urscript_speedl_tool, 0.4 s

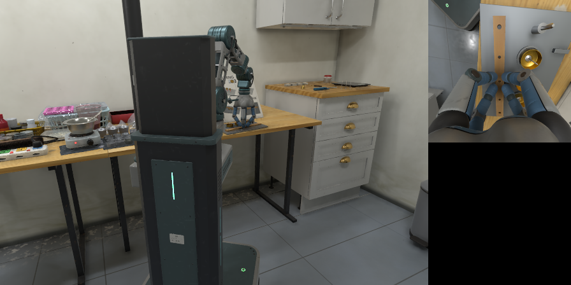R 153 359 1427, 0 100 0, 19 0 98, 19, tips 0 -19 158, 19 0 159, 0 19 158, -19 0 158. Base. Camera 391, -1 31 95, 100 2 0

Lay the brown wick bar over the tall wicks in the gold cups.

speedl(in_tool([0.003, 0.004, -0.057, 0.00, 0.00, 0.00]), a=5)
rq_move(248)
set_thumb([0.000, 0.000, 0.000])
set_index([0.000, 0.000, 0.000])
set_middle([0.000, 0.000, 0.000])
set_ring([0.000, 0.000, 0.000])
set_base([0.000, 0.000, 0.000])
